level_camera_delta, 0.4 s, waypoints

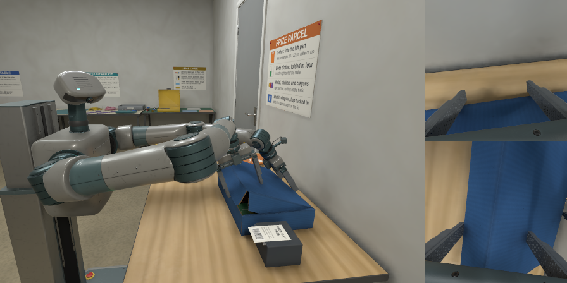R 130 412 846, 33 94 6, 93 -33 17, 128. L 355 461 1004, 57 81 11, 18 0 -98, 125. Base. Camera 1302, 0 26 97, 100 -1 0

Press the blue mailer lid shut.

R528508505500500498500 L499502499500500501501
